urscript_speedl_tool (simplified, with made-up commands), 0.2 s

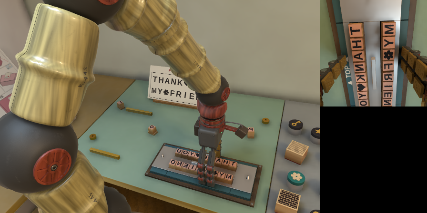R 85 644 573, 0 100 0, -42 0 -91, 106. Base. Camera 675, -7 57 82, 99 11 0

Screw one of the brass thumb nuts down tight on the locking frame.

speedl(in_tool([0.002, 0.004, -0.102, 0.00, 0.00, 0.00]), a=5)
rq_move(51)
set_base([0.000, 0.000, 0.00])
